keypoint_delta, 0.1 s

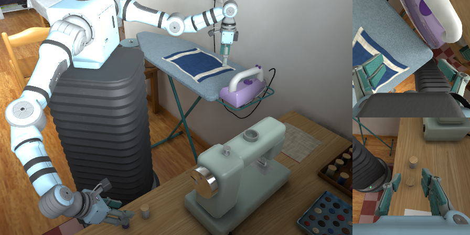R -168 726 491, 50 76 41, 63 0 -78, 50. L 226 557 1184, 0 100 0, -15 0 -99, 120. Camera 819, 0 60 80, 100 0 0

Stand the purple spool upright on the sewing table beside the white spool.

R492473495519478515519478515 L500500500500500500500500500
